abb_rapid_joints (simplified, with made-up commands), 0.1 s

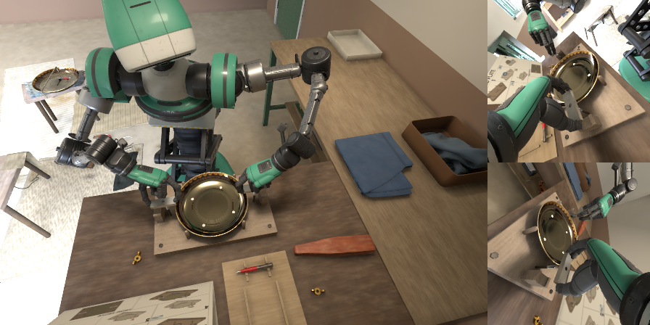R joints 64 23 -40 116 69 -83 -44, 481 37 114, 41 15 -90, -24 97 5, 68, tips 15 5 124, 24 90 126, 6 86 125, -10 43 56, -22 42 51. L joints 44 107 -31 117 139 -63 -71, 413 321 103, 4 -4 -100, -24 97 -5, 71, tips 15 -5 126, 23 -90 126, 6 -90 125, -11 -43 56, -22 -42 51. Torso joints 141. Base. Camera 841 286 796, -60 -1 -80, -4 100 2
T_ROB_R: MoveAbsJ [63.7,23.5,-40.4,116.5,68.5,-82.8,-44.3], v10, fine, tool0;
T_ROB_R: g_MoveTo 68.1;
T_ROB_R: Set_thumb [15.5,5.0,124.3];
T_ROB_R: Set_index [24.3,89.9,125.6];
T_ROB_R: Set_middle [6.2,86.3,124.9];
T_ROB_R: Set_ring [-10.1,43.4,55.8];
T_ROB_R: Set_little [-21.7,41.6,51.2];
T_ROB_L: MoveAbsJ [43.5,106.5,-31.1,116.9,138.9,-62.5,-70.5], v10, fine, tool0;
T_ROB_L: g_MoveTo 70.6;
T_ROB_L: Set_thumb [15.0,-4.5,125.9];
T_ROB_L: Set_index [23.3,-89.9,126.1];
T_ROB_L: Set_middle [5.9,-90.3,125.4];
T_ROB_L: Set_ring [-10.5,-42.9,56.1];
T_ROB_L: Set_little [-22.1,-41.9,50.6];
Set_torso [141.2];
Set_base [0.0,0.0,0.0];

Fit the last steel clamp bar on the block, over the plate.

T_ROB_R: MoveAbsJ [63.2,23.5,-40.7,117.4,68.1,-82.4,-44.0], v80, fine, tool0;
T_ROB_R: g_MoveTo 53.2;
T_ROB_R: Set_thumb [17.4,34.8,120.6];
T_ROB_R: Set_index [23.0,71.9,124.7];
T_ROB_R: Set_middle [5.6,74.4,123.0];
T_ROB_R: Set_ring [-10.4,42.9,55.8];
T_ROB_R: Set_little [-21.2,41.6,51.2];
T_ROB_L: MoveAbsJ [43.6,106.6,-31.0,117.0,138.9,-62.5,-70.5], v10, fine, tool0;
T_ROB_L: g_MoveTo 56.2;
T_ROB_L: Set_thumb [15.7,-29.5,125.0];
T_ROB_L: Set_index [22.6,-77.4,126.1];
T_ROB_L: Set_middle [6.2,-78.8,124.4];
T_ROB_L: Set_ring [-10.7,-43.1,56.1];
T_ROB_L: Set_little [-21.7,-42.0,50.5];
